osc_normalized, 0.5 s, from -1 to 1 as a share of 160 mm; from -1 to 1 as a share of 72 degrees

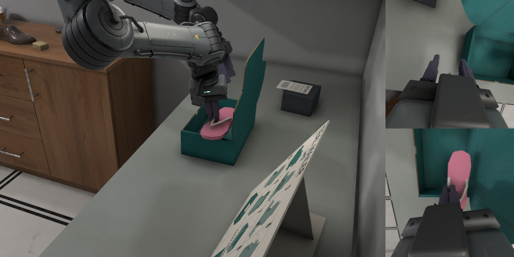R 363 -54 139, 15 27 -95, 98 6 17, 6. L 373 227 135, 43 -8 -90, -18 -98 0, 50. Base. Camera 478 -994 670, -16 84 -52, 98 19 0

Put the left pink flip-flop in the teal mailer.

[0.174, 0.435, -0.333, -0.001, 0.001, -0.003, 1.00, 0.000, 0.000, 0.000, 0.000, 0.000, 0.000, -0.06, 0.000, 0.000, 0.000]
